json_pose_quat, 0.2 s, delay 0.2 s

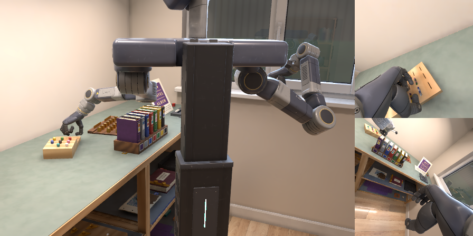R 324 -415 290, 14 0 -99, 78 62 11, 50, tips 15 14 124, 21 79 125, 4 79 125, -13 80 122, -27 82 109. L 548 506 41, 0 0 -100, -3 -100 0, 14, tips 17 -26 106, 17 -68 108, 6 -43 74, -10 -40 66, -21 -39 59. Base. Camera -1059 224 590, 95 -14 -28, -14 -99 2
{"right": {"position": [0.324, -0.415, 0.290], "rotation": [0.062, 0.437, 0.897, 0.030], "gripper": 0.050, "thumb": [0.015, 0.014, 0.124], "index": [0.021, 0.079, 0.125], "middle": [0.004, 0.079, 0.125], "ring": [-0.013, 0.080, 0.122], "little": [-0.027, 0.082, 0.109]}, "left": {"position": [0.548, 0.506, 0.041], "rotation": [0.002, -1.000, 0.014, 0.002], "gripper": 0.014, "thumb": [0.017, -0.026, 0.106], "index": [0.017, -0.068, 0.108], "middle": [0.006, -0.043, 0.074], "ring": [-0.010, -0.040, 0.066], "little": [-0.021, -0.039, 0.059]}, "base": [0.000, 0.000, 0.000]}

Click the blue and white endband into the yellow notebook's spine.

{"right": {"index": [0.021, 0.080, 0.125]}, "left": {"position": [0.548, 0.506, 0.036], "rotation": [0.003, -1.000, 0.007, 0.002], "index": [0.018, -0.067, 0.108]}}
